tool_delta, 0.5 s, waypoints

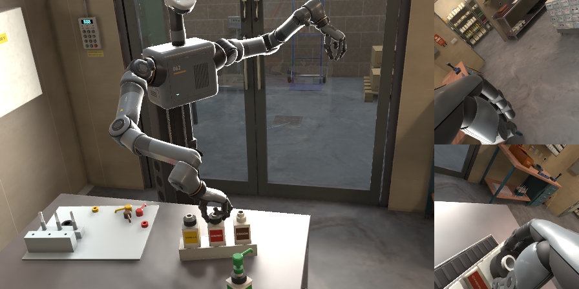R -68 880 1267, -1 100 1, 93 1 37, 37, tips 16 19 123, 26 73 125, 6 73 124, -13 40 66. L 465 527 1893, 0 100 0, -87 0 49, 5, tips 17 -36 124, 24 -57 125, 6 -57 125, -13 -40 67. Base. Camera 1906, -3 43 90, 100 7 0

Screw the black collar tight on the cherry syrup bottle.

R501500501498500615485t503528493i499485497m500486496r500500494 L500501499500499500501t500500500i500500500m500500500r500500500 B500500500
